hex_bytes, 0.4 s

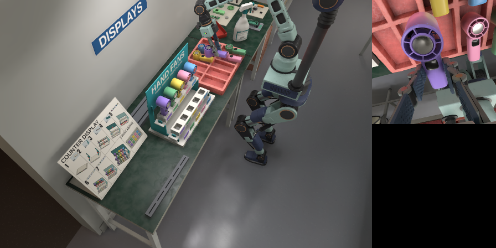R 187 1090 1328, 40 90 -18, 44 -1 90, 34. Base. Camera 1266, 0 81 59, 100 0 0

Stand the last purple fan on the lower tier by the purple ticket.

6643998707FEAA680ED37800800800
